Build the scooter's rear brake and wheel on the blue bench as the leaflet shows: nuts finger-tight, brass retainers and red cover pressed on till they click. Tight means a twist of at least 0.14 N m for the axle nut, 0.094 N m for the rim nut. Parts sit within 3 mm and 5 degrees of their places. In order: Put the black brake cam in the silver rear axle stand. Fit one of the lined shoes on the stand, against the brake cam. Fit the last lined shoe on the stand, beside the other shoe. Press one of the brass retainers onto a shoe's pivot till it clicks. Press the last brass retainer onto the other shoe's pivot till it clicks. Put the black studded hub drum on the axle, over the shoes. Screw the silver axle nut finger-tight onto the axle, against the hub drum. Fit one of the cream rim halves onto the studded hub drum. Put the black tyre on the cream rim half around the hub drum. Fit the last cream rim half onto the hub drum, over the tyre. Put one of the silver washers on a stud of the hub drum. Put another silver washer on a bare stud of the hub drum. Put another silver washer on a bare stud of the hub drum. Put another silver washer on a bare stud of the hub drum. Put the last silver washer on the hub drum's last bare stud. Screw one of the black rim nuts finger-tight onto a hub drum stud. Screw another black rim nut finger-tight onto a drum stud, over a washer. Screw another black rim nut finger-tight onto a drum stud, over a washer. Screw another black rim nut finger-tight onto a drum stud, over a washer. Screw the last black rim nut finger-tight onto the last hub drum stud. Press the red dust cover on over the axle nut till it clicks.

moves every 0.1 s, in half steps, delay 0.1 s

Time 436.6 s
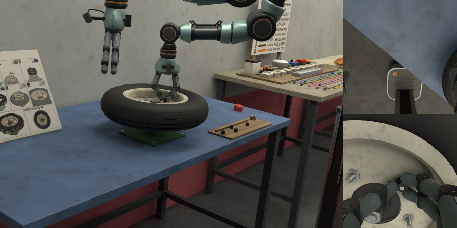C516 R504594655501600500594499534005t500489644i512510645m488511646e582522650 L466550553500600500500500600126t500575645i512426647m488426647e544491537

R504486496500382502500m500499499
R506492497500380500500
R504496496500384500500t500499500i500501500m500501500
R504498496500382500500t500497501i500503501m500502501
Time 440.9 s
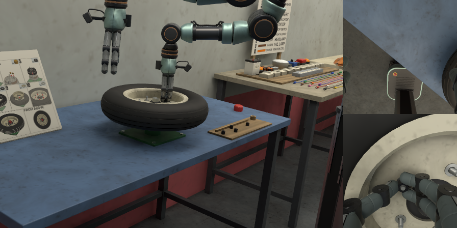C516 R505595656500600500484500401001t500491644i512508645m488509646e583522650 L466550553500600500500500600126t500575645i512426647m488426647e544491537

R504496496502620500500t500505498
R502498496500618500500i500498499m500496498
R502498496500618500500t500504498m500497499
R502498496500620500500t500503499i500499500m500498500
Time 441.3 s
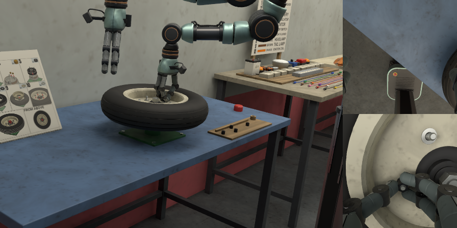C516 R505595656500600500416500446001t500490645i512508646m488509646e584522650 L466550553500600500500500600126t500575645i512426647m488426647e544491537

R502498496500618500500
R500498496500618500500m500498499
R500498498502616500500t500503499
R500498498502620500500t500502499i500501500m500499499
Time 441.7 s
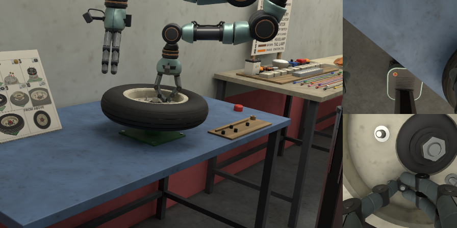C516 R505595655501600500403501526002t500490645i512508646m488510646e584522650 L466550553500600500500500600126t500575645i512426647m488426647e544491537

R500498498500618500500
R500498498500618500500t500501499m500501500
R498498498502620500500t500502499m500499500
R498498498502618500500t500505498i500498499m500498499
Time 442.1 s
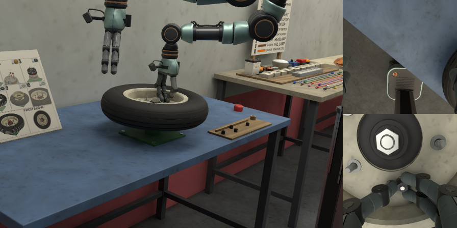C516 R505595655501600500455500589004t500489645i512510646m488510646e583522649 L466550553500600500500500600126t500575645i512426647m488426647e544491537

R500498500500616500500t500507497i500496498m500495498
R500498500500620502500t500508497
R500498502502618500500t500507497
R500496502502618500500i500496499
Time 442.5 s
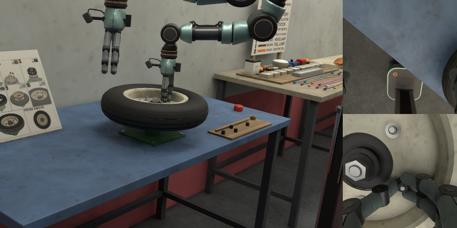C516 R504595655500600500536500593002t500490645i512509645m488510646e583522649 L466550553500600500500500600126t500575645i512426647m488426647e544491537

R500496502500620500500
R502498502500618500500
R502498502500610500500t500505498i500497499m500497499
R502496502502574500500t500502500i500499500m500499500
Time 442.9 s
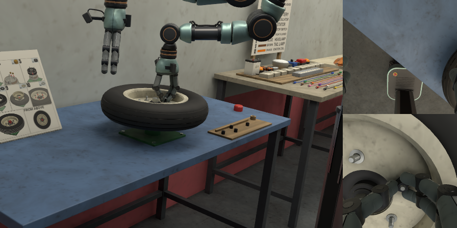C516 R504595655500600500593500535002t500490645i512508646m488510646e582522650 L466550553500600500500500600126t500575645i512426647m488426647e544491537

Rt500499500i500501500m500501500
R502498498500506500500t500498500i500503500m500502500
hold
hold
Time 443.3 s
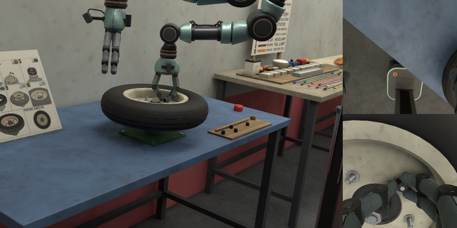C516 R504595655500600500599500514005t500488645i512510646m488511646e582522649 L466550553500600500500500600126t500575645i512426647m488426647e544491537

hold
R502490498500452500500
R502484496500406500500
R504482496500384500500
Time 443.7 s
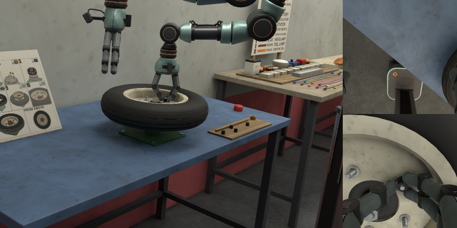C516 R504594655501600500590499544007t500488645i512511646m488512646e582522650 L466550553500600500500500600126t500575645i512426647m488426647e544491537

R504486496500382500500
R506492497500382500500
R506496497500382500500t500499500i500501500
R506498499498382500500t500498500m500501500
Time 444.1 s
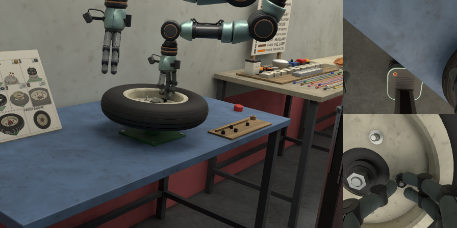C516 R504592655500600501528499596007t500488645i512512646m488512646e583522649 L466550553500600500500500600126t500575645i512426647m488426647e544491537

R504498498498382500500
R504498500500382500500
R504498500500384500500i500501500
R506498501500384500500
